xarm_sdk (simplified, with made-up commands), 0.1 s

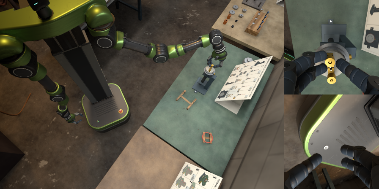R 100 -253 403, -4 54 -84, -72 57 40, 29, tips 0 -24 145, 12 23 147, -12 23 146. L 380 852 1025, 2 0 -100, 90 43 2, 13, tips 0 15 145, 12 -16 146, -12 -14 146. Base. Camera 788 142 2042, -37 15 -92, 41 91 -2
right.set_servo_cartesian([99.8, -252.7, 403.4, 154.9, 21.3, -137.8])
right.set_gripper_position(198)
right.move_thumb(0.0, -23.8, 144.8)
right.move_index(11.5, 22.7, 146.5)
right.move_middle(-11.5, 22.5, 146.3)
left.set_servo_cartesian([380.3, 851.7, 1024.5, 179.0, 0.5, 115.2])
left.set_gripper_position(87)
left.move_thumb(0.0, 15.3, 145.1)
left.move_index(11.5, -15.8, 146.4)
left.move_middle(-11.5, -13.5, 146.4)
base.move(0.0, 0.0, 0.0)

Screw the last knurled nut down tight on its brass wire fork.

right.set_servo_cartesian([99.8, -252.5, 403.3, 154.8, 21.3, -137.8])
right.set_gripper_position(195)
right.move_index(11.5, 22.8, 146.5)
right.move_middle(-11.5, 22.6, 146.2)
left.set_servo_cartesian([380.4, 853.1, 1023.2, 179.4, 0.1, 135.7])
left.set_gripper_position(37)
left.move_thumb(0.0, 11.3, 145.1)
left.move_index(11.5, -11.8, 146.4)
left.move_middle(-11.5, -9.4, 146.4)
